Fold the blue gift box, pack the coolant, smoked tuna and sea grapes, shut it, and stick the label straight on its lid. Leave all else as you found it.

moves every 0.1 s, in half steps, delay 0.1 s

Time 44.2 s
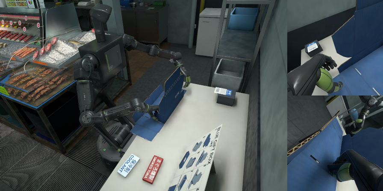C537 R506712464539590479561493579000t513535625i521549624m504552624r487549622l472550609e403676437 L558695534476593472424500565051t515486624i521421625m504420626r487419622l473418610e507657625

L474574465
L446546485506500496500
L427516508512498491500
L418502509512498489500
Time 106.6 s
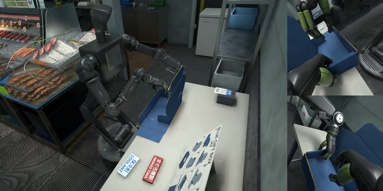C537 R515684504517598495598483509030t515524625i521569625m505569625r488569622l473572609e434680458 L536709521488599511544495589005t516459622i521440625m505439623r487438621l473439609e519656600

R509496582509528499500e539502575
R517502572506520500500e543486547
R522510557e541476521 Lt500487495i499512496m500505498
R523512542e535474508 L498500499
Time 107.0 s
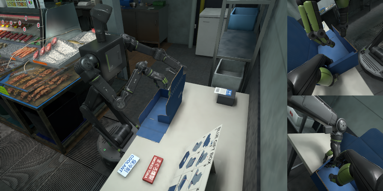C537 R518684522517599498598483490030t515524625i521569625m505569625r488569622l473572609e443680473 L536709521488599511544495590005t516459623i521440625m504439623r487438621l473439609e519656600

R514508522e518484502
R504500508501500498500e506494500
R498498499
hold
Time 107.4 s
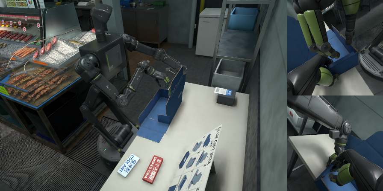C537 R521685526517598498598482490030t515524625i521569625m505569625r488569622l473572609e448677475 L536709521488599511544495589004t516459623i521441625m504439623r487438621l473439609e519656600

hold
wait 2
R497498497
hold
hold
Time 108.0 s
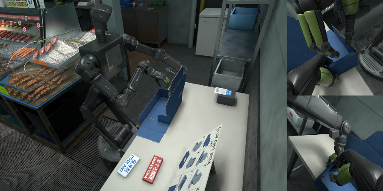C537 R521685526518598498598482490030t515524625i521569625m505569625r488569622l473572609e448677474 L536709521488599511544495589005t516459623i521440625m504439623r487438621l473439609e519656600

hold
Rt505502500i501505501m499501500
Rt529515497i502523500m499512503r499506501l500501500
Rt548535485i503546493m499542502r498527502l497510500
Rt547553468i505564475m500561493r497546496l492525495
Rt521561456i504550474m501568475r496558483l489540485
